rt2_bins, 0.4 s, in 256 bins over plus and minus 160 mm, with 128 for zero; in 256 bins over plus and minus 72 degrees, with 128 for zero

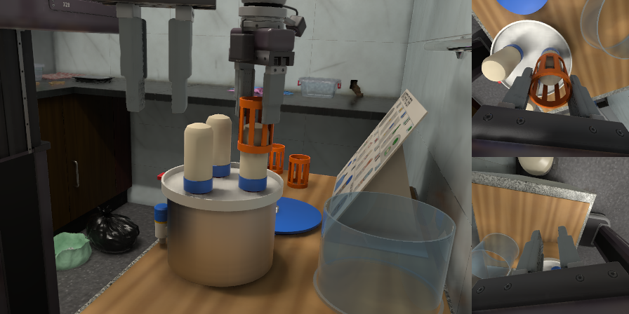R 470 -388 328, 0 -1 -100, -94 -33 0, 26. L 484 -93 273, -1 1 -100, 81 -59 -1, 54. Base. Camera 636 -704 375, -28 92 -27, 95 30 4

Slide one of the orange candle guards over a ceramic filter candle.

0 128 128 128 128 128 128 186 128 128 104 128 128 128 119 128 128 128
